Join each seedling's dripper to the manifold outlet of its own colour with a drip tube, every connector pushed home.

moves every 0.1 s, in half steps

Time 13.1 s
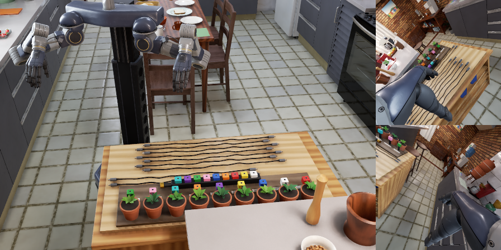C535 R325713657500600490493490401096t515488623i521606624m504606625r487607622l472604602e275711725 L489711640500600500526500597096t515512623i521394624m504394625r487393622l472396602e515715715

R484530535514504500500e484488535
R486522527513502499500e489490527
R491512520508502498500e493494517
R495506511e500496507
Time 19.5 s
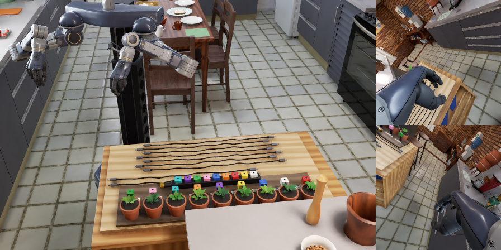C535 R322718664500600500491500400026t515526624i524567625m506567625r490540566l478539560e272708732 L419718638500600500542500591026t515474624i524433625m506433625r490460566l478461559e498705674

B502507503
B505515506
R506498499500500500500 B508523510
R511498498500500500500 B511531514
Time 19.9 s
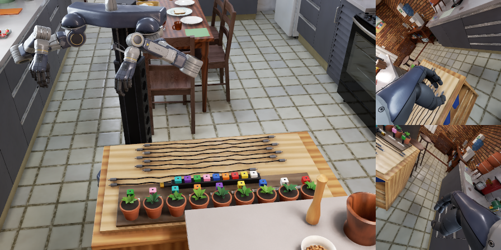C535 R330718658500600500494500400026t515526624i524567625m506567625r490540566l478539560e278708726 L427718635500600500540500591026t515474624i524433625m506433625r490460566l478461559e504705672

B514539517
B516545520
B517550522
B519555524
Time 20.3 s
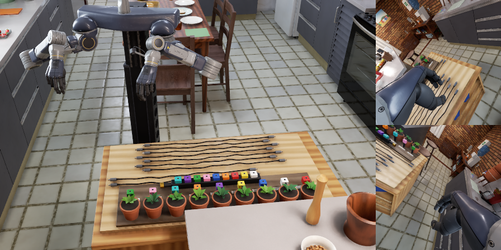C535 R355718642500600500500500400026t515526624i524567625m506567625r490540566l478539560e296709708 L453718624500600500535500594026t515474624i524433625m506433625r490460566l478461559e526706668

B520560526
B521563528
B522565529
B522566529
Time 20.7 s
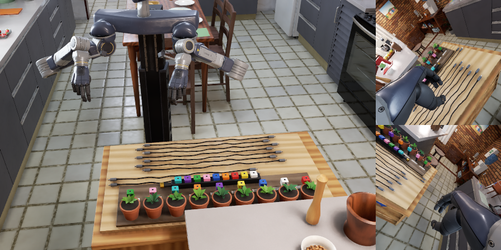C535 R385718625500600500507500400026t515526624i524567625m506567625r490540566l478539560e325709684 L485718615500600500528500596026t515474624i524433625m506433625r490460566l478461559e557705663

B522566529
B522565529
B522563528
B520560526
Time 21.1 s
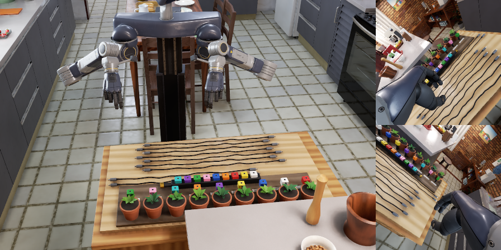C535 R427718607500600500517500401026t515526624i524567625m506567625r490540566l478539560e357709662 L527718606500600500518500598026t515474624i524433625m506433625r490460566l478461559e590705661

B519555525
B517550523
B516545520
B513539517
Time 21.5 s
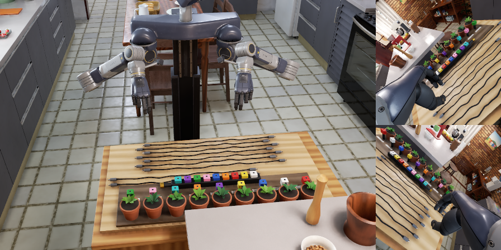C535 R453718597500600500523500403026t515526624i524567625m506567625r490540566l478539560e384708646 L553718603500600500512500599026t515474624i524433625m506433625r490460566l478461559e616705661

B511531514
B508523510
B506515507
B503508503
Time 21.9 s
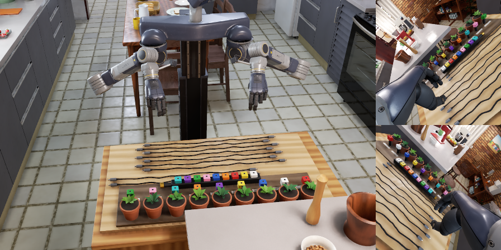C535 R469718593500600500526500403026t515526624i524567625m506567625r490540566l478539560e397709639 L568718602500600500509500600026t515474624i524433625m506433625r490460566l478461559e629705662

hold
hold
hold
hold
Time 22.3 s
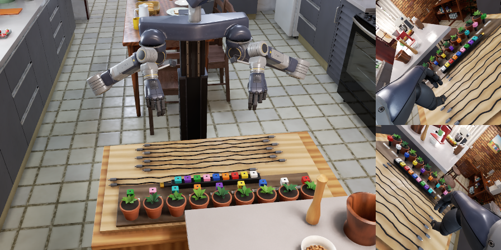C535 R468718593500600500526500403026t515526624i524567625m506567625r490540566l478539560e398709639 L567718602500600500509500600026t515474624i524433625m506433625r490460566l478461559e630705662

hold
R492508494 L499506497
R477518487500502500500i500499500 L493512495500502500500
R459532475500504500500t501505499i500497499m500498499r500500499l501500499 L486522488500504500500
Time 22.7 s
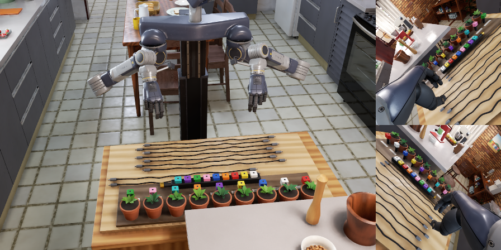C535 R465721590500600500525500403025t515526624i524567625m506567625r490540566l478539560e397711641 L567720600500600500510500600026t515474624i524433625m506433625r490460566l478461559e629706662

R443544463500506500500t500501500i500499500m500499500r501500500l501500500 L482532480497504501500
R436552456500506500500t501506499i500497499m500498499r500500499l500500499 L478544473497504501500
R432554454498506499500t500499501i500500501m500499501r500500501l500500501e491538545 L475550469499506502500
R432556454498506499500t500506499i500497500m500497500r499500499l500500499e493534542 L475554469499508502500
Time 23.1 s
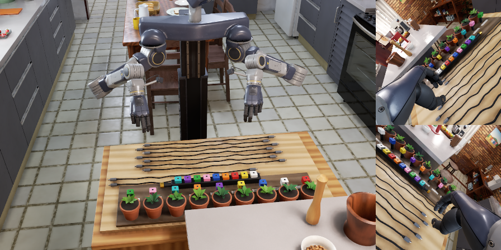C535 R451733580501600500521500402020t515530624i524565625m506565625r490540566l479539559e395719650 L562730594499600499514501599026t515474624i524433625m506433625r490460566l478461559e627712659

R432556454499506502500t499498501i500500501m500499501r500500501l500500501e497530532 L475554469497506501500
R434556455499506502500e503530524 L475554469497506501500
R433554452499506502500t500498501i500501500e505526518 L475554466497506501500
R433554452500506500500e504520512 L474554468497506501500
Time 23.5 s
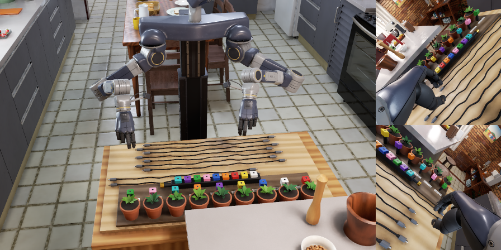C535 R436745569500600501517501401020t515529625i524564626m506564625r490540567l478539560e395726656 L556743586499600498519502598026t515474624i524433625m506433625r490460566l478461559e623718656

R432554454500506500500i500499500m500499500e505516506 L475554469498506503500
R434556455497506501500i500499500e508514503 L475552469498506503500
R435554453497506501500t500502500 L477550470497506501500
R436550456499506502500t500501500 L481544475497506501500
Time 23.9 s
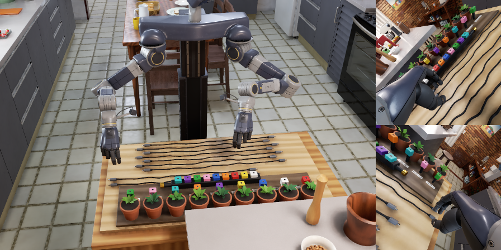C535 R421758559500600501512501401018t515531625i524563626m506563625r490540567l478539560e396729657 L551754579498600497523503597026t515474624i524433625m506433625r490460566l478461559e619724654

R442546461499506502500 L485536480
R460534470 L490522486499502502500
R476520481498504499500 L495512494
R489508495 L498504499
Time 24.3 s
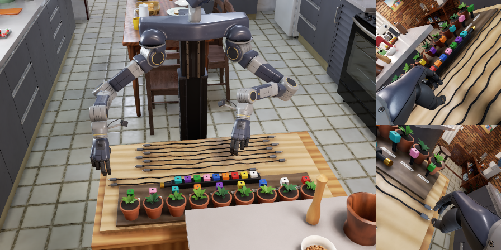C535 R413764553500600501509501400017t515531625i524563626m506563625r490540567l478539560e398730654 L549759576497600497525504597026t515474624i524433625m506433625r490460566l478461559e616727653

R497500501 Le502494497
R501498503499500502500
hold
R503498502
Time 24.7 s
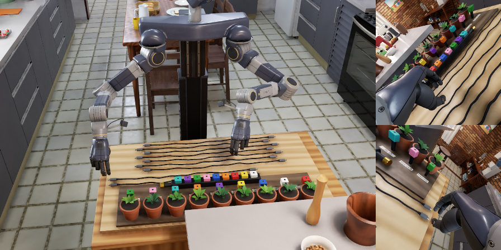C535 R413765553500600500509500400017t515531625i524563626m506563625r490540567l478539560e398730654 L549759576497600497525504597026t515474624i524433625m506433625r490460566l478461559e616726652

R506504502
R511514502500498500500
R517526504 L502500504500502500500
R521536505500498500500e508512503
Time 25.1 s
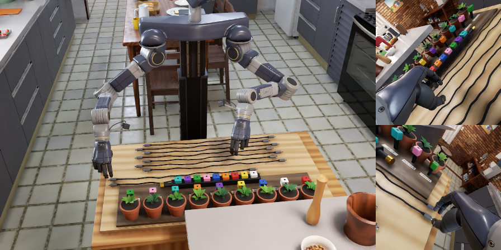C535 R415769553500600500510500401017t515531625i524563626m506563625r490540567l478539560e399732654 L549759576497600497525504597026t515474624i524433625m506433625r490460566l478461559e617726652

R519536504 L501498503
R512530503
R507524505
R502518504
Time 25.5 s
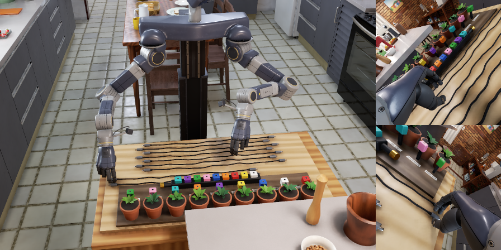C535 R418776553500600500510500401017t515531625i524563626m506563625r490540567l478539560e401734655 L549759576497600497526504597026t515474624i524433625m506433625r490460566l478461559e617726652

R501512503
R501506503
L502500501
hold
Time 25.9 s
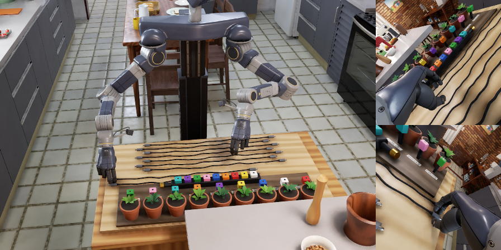C535 R418776553500600499510499401017t515531625i524563626m506562625r490540567l478539560e401735656 L549759576497600497526504597026t515474624i524433625m506433625r490460566l478461559e617726652

Rt500505500i500495500m501497501
Rt500506500i500494500m500496501
Rt500506500i500494500m500496501
Rt500501500i500494500m500501500
